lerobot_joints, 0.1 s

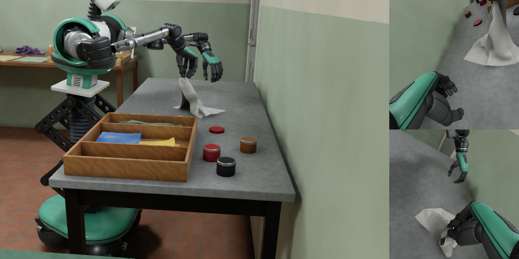R joints 95 60 -76 112 97 -64 -7, 487 -126 1011, 1 0 -100, 53 85 1, 0, tips 16 39 125, 23 51 126, 4 49 125, -13 47 122, -28 49 109. L joints 81 50 -68 93 85 -62 -9, 582 157 946, 1 0 -100, -67 74 0, 37, tips 15 -21 124, 21 -73 125, 4 -73 125, -12 -74 122, -28 -75 110. Torso joints 227. Base. Camera 685 -1802 1325, -8 95 -32, 99 10 3
{"right_j1.pos": 94.7, "right_j2.pos": 59.9, "right_j3.pos": -75.5, "right_j4.pos": 112.1, "right_j5.pos": 96.5, "right_j6.pos": -64.0, "right_j7.pos": -6.5, "right_grip.pos": 0, "right_thumb_x.pos": 15.7, "right_thumb_y.pos": 39.4, "right_thumb_z.pos": 124.7, "right_index_x.pos": 22.6, "right_index_y.pos": 50.8, "right_index_z.pos": 125.8, "right_middle_x.pos": 4.3, "right_middle_y.pos": 48.8, "right_middle_z.pos": 124.6, "right_ring_x.pos": -12.7, "right_ring_y.pos": 46.8, "right_ring_z.pos": 121.9, "right_little_x.pos": -28.1, "right_little_y.pos": 49.2, "right_little_z.pos": 109.5, "left_j1.pos": 81.1, "left_j2.pos": 50.4, "left_j3.pos": -67.7, "left_j4.pos": 92.9, "left_j5.pos": 85.0, "left_j6.pos": -62.4, "left_j7.pos": -9.5, "left_grip.pos": 39, "left_thumb_x.pos": 15.1, "left_thumb_y.pos": -20.7, "left_thumb_z.pos": 124.4, "left_index_x.pos": 21.1, "left_index_y.pos": -73.0, "left_index_z.pos": 125.1, "left_middle_x.pos": 4.1, "left_middle_y.pos": -73.1, "left_middle_z.pos": 125.0, "left_ring_x.pos": -12.3, "left_ring_y.pos": -73.7, "left_ring_z.pos": 121.6, "left_little_x.pos": -27.8, "left_little_y.pos": -75.4, "left_little_z.pos": 109.6, "t1.pos": 226.9, "forward.pos": 0.0, "left.pos": 0.0, "turn_left.pos": 0.0}

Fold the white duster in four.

{"right_j1.pos": 93.2, "right_j2.pos": 62.3, "right_j3.pos": -75.0, "right_j4.pos": 112.0, "right_j5.pos": 98.4, "right_j6.pos": -63.8, "right_j7.pos": -11.2, "right_grip.pos": 0, "right_thumb_x.pos": 19.1, "right_thumb_y.pos": 72.6, "right_thumb_z.pos": 108.2, "right_index_x.pos": 18.4, "right_index_y.pos": 30.8, "right_index_z.pos": 116.8, "right_middle_x.pos": 5.1, "right_middle_y.pos": 42.0, "right_middle_z.pos": 120.7, "right_ring_x.pos": -12.7, "right_ring_y.pos": 46.8, "right_ring_z.pos": 122.0, "right_little_x.pos": -28.0, "right_little_y.pos": 49.2, "right_little_z.pos": 109.5, "left_j1.pos": 80.3, "left_j2.pos": 51.2, "left_j3.pos": -67.8, "left_j4.pos": 98.7, "left_j5.pos": 83.6, "left_j6.pos": -62.2, "left_j7.pos": -5.5, "left_grip.pos": 39, "left_thumb_x.pos": 15.2, "left_thumb_y.pos": -20.8, "left_thumb_z.pos": 124.4, "left_index_x.pos": 21.1, "left_index_y.pos": -72.8, "left_index_z.pos": 125.1, "left_middle_x.pos": 4.1, "left_middle_y.pos": -73.0, "left_middle_z.pos": 125.0, "left_ring_x.pos": -12.3, "left_ring_y.pos": -73.7, "left_ring_z.pos": 121.6, "left_little_x.pos": -27.9, "left_little_y.pos": -75.6, "left_little_z.pos": 109.6, "t1.pos": 226.9, "forward.pos": 0.0, "left.pos": 0.0, "turn_left.pos": 0.0}
